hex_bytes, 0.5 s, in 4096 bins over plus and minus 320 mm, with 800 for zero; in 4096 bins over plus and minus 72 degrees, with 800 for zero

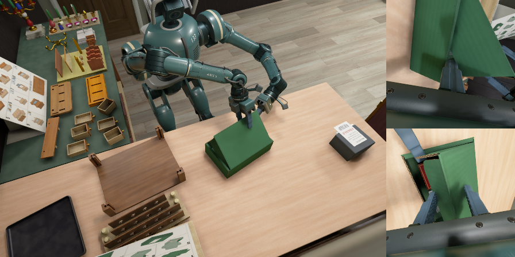R 182 813 593, 22 92 -33, 51 -40 -76, 51. L 234 880 651, -60 45 -67, -39 -89 -25, 0. Base. Camera 968, -4 82 57, 100 5 0

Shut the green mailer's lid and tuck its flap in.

8007F880A7F37FE7FF8AF84484A72A800800800FFF800800800
